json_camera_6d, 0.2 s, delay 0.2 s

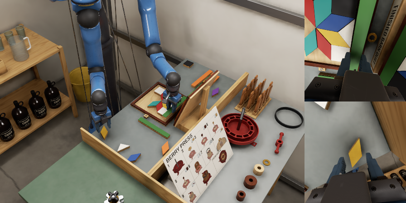R -267 142 1723, 0 72 69, -87 34 -36, 54. L 109 42 1814, -1 72 69, 77 45 -45, 26. Base. Camera 1349, 0 -72 -69
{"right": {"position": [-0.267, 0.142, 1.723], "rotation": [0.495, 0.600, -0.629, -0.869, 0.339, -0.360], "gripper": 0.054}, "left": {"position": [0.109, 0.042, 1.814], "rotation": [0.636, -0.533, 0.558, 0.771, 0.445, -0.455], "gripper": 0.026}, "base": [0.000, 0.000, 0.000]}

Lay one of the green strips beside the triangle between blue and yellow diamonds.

{"right": {"position": [-0.267, 0.150, 1.730], "rotation": [0.495, 0.600, -0.629, -0.869, 0.340, -0.360], "gripper": 0.054}, "left": {"position": [0.107, 0.053, 1.826], "rotation": [0.629, -0.541, 0.558, 0.777, 0.436, -0.454], "gripper": 0.001}, "base": [0.000, 0.000, 0.000]}
